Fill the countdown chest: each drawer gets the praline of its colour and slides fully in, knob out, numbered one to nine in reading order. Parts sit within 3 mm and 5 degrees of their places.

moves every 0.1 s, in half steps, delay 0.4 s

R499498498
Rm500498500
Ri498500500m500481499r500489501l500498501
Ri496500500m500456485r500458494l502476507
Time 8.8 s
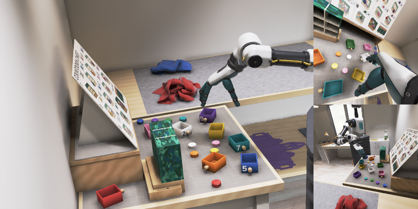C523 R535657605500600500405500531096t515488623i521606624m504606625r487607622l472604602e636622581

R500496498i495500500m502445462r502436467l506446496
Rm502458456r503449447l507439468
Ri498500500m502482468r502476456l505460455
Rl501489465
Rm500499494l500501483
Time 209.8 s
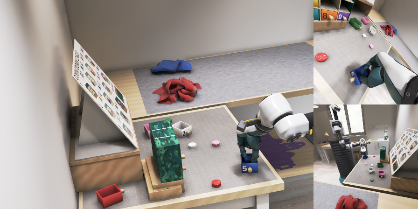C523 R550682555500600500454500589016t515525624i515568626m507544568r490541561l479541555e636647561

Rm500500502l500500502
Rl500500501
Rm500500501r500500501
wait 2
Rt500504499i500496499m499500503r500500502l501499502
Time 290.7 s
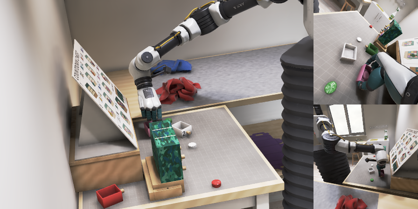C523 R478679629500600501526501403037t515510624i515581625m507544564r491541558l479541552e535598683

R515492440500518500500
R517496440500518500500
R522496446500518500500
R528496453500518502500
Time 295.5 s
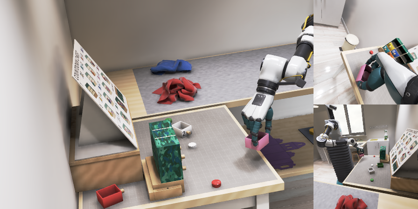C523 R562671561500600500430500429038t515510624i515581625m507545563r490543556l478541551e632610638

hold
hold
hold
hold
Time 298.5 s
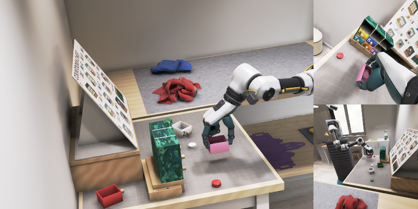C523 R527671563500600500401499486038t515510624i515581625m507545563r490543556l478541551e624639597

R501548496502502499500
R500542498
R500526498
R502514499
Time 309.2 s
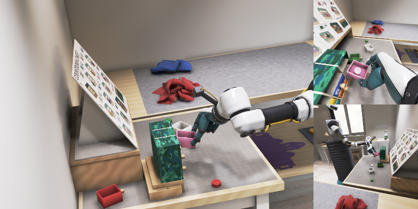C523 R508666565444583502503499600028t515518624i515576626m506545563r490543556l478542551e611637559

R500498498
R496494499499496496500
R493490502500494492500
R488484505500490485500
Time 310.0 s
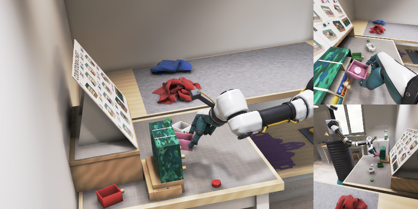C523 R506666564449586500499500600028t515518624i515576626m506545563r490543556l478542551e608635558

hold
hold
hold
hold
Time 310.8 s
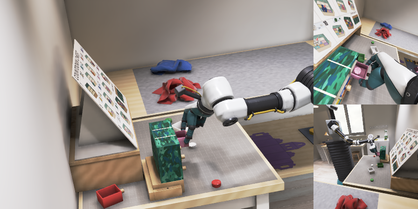C523 R502664566462592496487499599028t515518624i515576626m506545563r490543556l478542551e602630559

R480494497
R484494496t501512498i501488498
R490494498t500504500i500496500
R499496498t500499500i500501500
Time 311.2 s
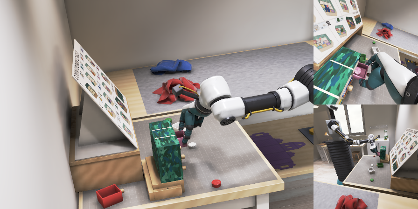C523 R499664565463593494485500599028t515518624i515576626m506545563r490543556l478542551e599627558

Rt500497500i500503500
Rt500496500i500505500
Rt500494500i500506500m500499505r500498503l501498504
Ri500504500m500498507r500499503l500499503
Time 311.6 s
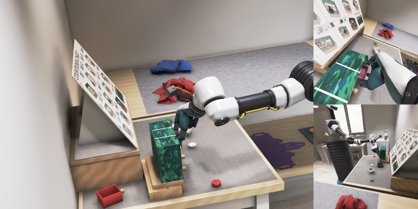C523 R496663565463593494485500599029t515517625i515577626m506545563r490543556l478542551e597625557

Rt500498500i500501500m500498508r500498507l501498506
R506496500m500500506r500500504l500499503
R518496502m500501504r500500504l500500503
R534496504m500501503r500500502l500500502
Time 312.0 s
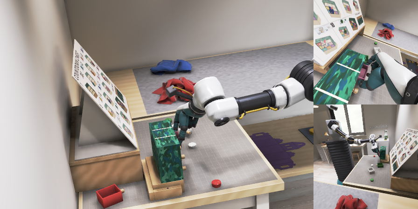C523 R496663565463593494486500599037t515512625i515583626m506544565r490542558l478541553e597625557

R542496506r500500502l501499502
R542496506r500499503l501499502
R527496507t500505500i500495500m500500499r500499501
R510498509t500504500i500496500m500500501r500499501
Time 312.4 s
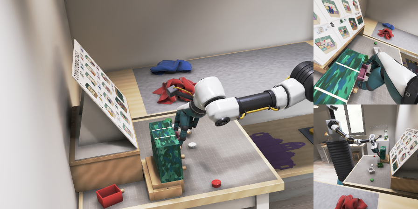C523 R499663565463593494485500599038t515510625i515583626m506544573r490541564l478540557e600628558

R499498510500500498500t500501500i500499500m500500501
R499498514t501507499i501493499m500500499r500500499l500501499
R500498515500500498500t500501500i500498500m500500499r500500501l500501500
R502498515500500498500t500506499i500493499m500500498r500500499l500500499
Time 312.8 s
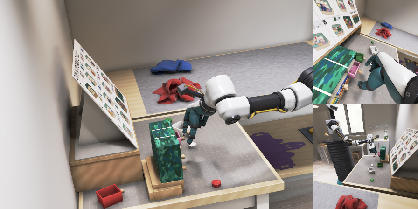C523 R505663567463593494485500599035t515513625i515581626m506544574r490540566l479539559e604632561

R500498515501500496500t500503500i500498500m500500501r500500501l500500501
R500498515i500496500
R497498512t500508499i501491499m500500499r500500498l501500499
R494498507t500501500i500498500m500500501r500501500l501500500
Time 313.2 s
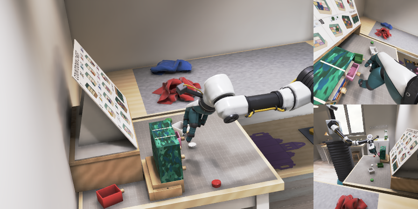C523 R504664570464593495485500599028t515517624i515576625m506544574r490540566l478539559e603632563

R492496500t500508499i500492499m500500499r500500499l500500499
R490496498t499498501i499504501m500500501r500500501l500500501
R491496496
R490496498500500500500t500496501r500500501
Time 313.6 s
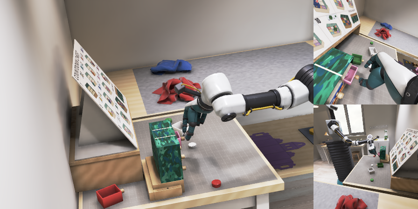C523 R503665573466594495485500599018t515523624i516568625m506543573r490540565l479539559e602631564

R490496498
R490496498
R490494498
R490494498
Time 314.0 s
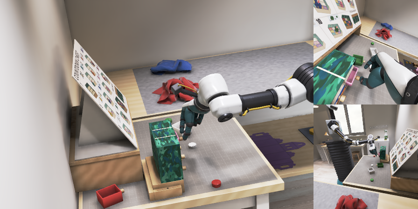C523 R501665572466594495485500599020t515522624i515571626m506543574r490540566l479539559e600629563

R492496498
R495496497
hold
hold
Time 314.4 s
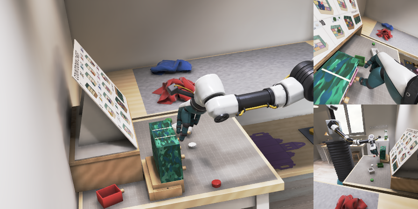C523 R498665572466594495485500599021t515522625i515572626m506543574r490540566l479539559e598626561

R502496500
hold
hold
hold
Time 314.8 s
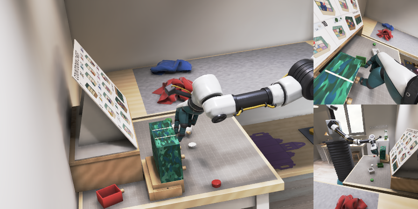C523 R497664572466594495485500599021t514522625i515572626m506543574r490540566l479539559e597625561

R512494501
R520490501t502499500
R532484504500496498500t501499500
R535474507501490496500
R533468508502480492500t499500500
R527462507502474490500t499498500i500503500
R521458505503468488500
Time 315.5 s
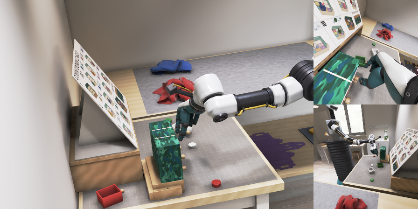C523 R499664572466594495485500599022t516521625i515572626m506543574r490540566l479539559e600628563

R517456504505466487500t500496500i500504500
R515454506505464487500
R516456504505464487500t500495500i500504500
R516456504507464489500
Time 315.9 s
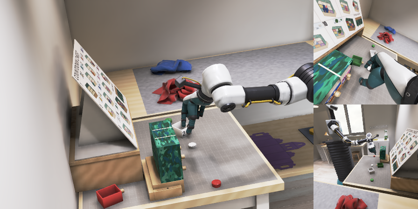C523 R506657573473596491468500595024t515520625i515574626m506543574r490540566l479539559e603632570

R516456504507464489500t500496500i500504500
R517456504509464490500t500496500i500504500
R517456504509464490500t500496500i500504500
R517456504509464490500t500496500i500504500
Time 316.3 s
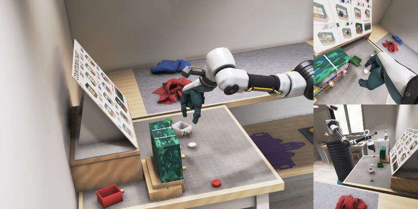C523 R508649574483598490448500585030t515516625i515578626m506543574r490540566l479539559e603631576

R516456504510464492500t500495500i500505500
R516458502510466492500
R516460502510468494500t500494500i500505500
R512468501507476496500
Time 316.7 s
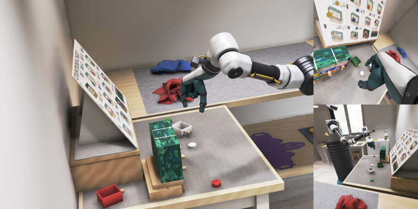C523 R512641576493599493427500569037t515511625i515582626m506543574r490540566l479539559e603629583

R508478500505484497500
hold
hold
R502496499
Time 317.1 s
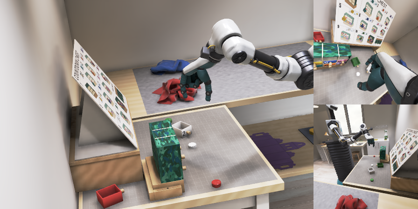C523 R515634577499600499413500550045t515506625i515588626m506543574r490540566l479539559e602627588

hold
hold
B501500500
B506502500
B513503500
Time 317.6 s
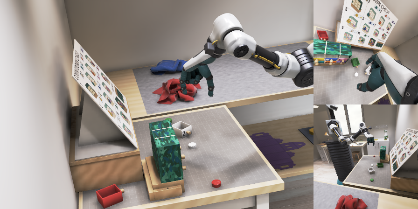C523 R515632577500600500411500546048t515503625i515589626m506543574r490540566l479539559e601626588

B520505501
B526507501
B532509501
B538510501
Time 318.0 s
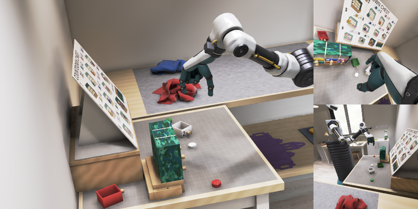C523 R513631575500600500411500546048t515503625i515589626m506543574r490540566l479539559e600626587

R500498498 B542511501
B545512501
B548512501
B550513501
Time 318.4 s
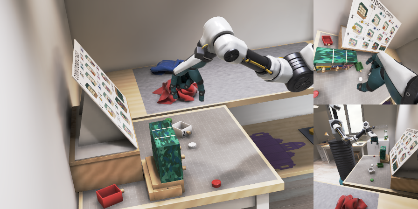C523 R504632565500600500411500546048t515503625i515589626m506543574r490540566l479539559e590626577

B551513501
B551513501
B549513501
B546513501
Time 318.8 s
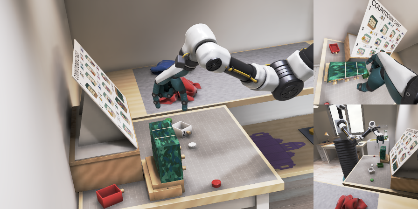C523 R489632551500600500411500545048t515503625i515589626m506543574r490540566l479539559e576626563

B544511501
B540510501
B535509501
B529508501
